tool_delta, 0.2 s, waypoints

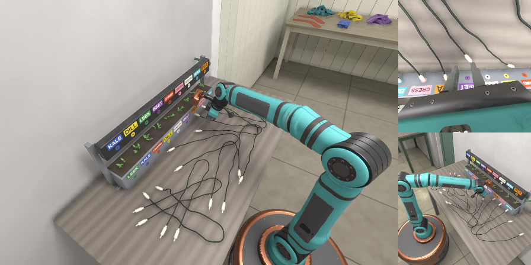R 29 744 802, -38 92 12, -29 0 -96, 28. Camera 833, -1 72 69, 100 2 0

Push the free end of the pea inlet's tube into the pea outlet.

R483509530495504490500
